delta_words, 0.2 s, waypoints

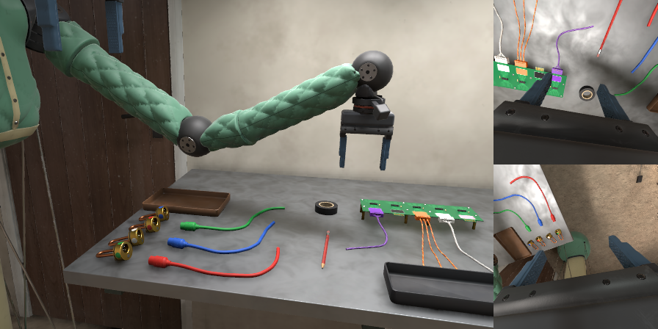R -224 -23 551, 0 100 0, -34 0 -94, 110. L 272 226 843, 0 100 2, -98 0 21, 80. Camera 401, 0 26 96, 100 -1 0

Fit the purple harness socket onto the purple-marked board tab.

done
